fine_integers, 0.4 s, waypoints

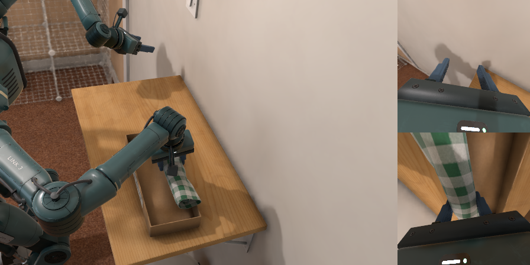R 499 -303 65, 17 25 -95, -99 3 -16, 48. L 558 212 123, 80 38 -46, 41 -91 -4, 66. Base. Camera 219 -1007 879, 33 66 -67, 93 -35 11
49895,-30302,6470,-19983,20183,900,4761,55830,21243,12300,-24428,-4889,-14712,6593,0,0,0

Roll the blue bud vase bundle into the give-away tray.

46709,-30131,3735,-20338,20829,2223,2974,55805,21251,12331,-24423,-4891,-14715,6593,-3,2,1
